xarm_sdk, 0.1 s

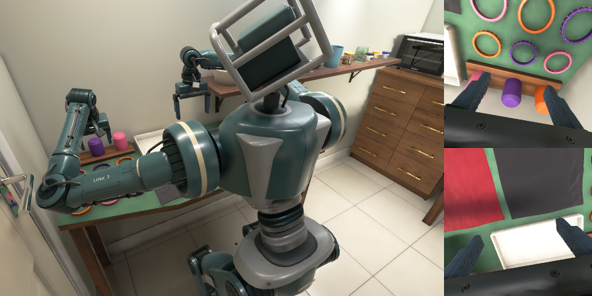R 414 43 965, 0 0 -100, 0 100 0, 110. L 497 398 885, 33 0 -94, -2 100 -1, 81. Base. Camera -388 380 1374, 72 -42 -55, -49 -87 2
right.set_servo_cartesian([414.3, 42.9, 965.5, 180.0, 0.0, 180.0])
right.set_gripper_position(850)
left.set_servo_cartesian([497.0, 397.7, 884.7, -179.6, 19.4, -178.5])
left.set_gripper_position(626)
base.move(0.0, 0.0, 0.0)

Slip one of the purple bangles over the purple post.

left.set_servo_cartesian([508.9, 401.6, 851.7, -179.6, 18.7, -178.4])
base.move(-0.1, -0.1, 0.0)
